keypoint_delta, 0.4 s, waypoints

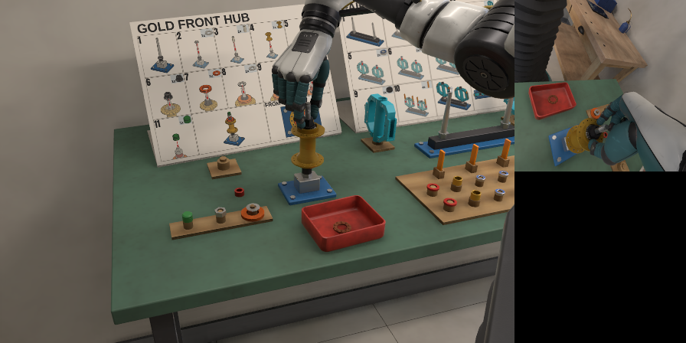R 72 315 733, 0 100 0, -56 0 -83, 15, tips 15 26 124, 15 68 125, 6 44 74, -10 40 66, -22 39 60. Base. Camera 458, -2 50 87, 100 4 0

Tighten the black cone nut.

R500500500491501487508501512t502518495i502483496m501500497r500500497l501500497 B500500500
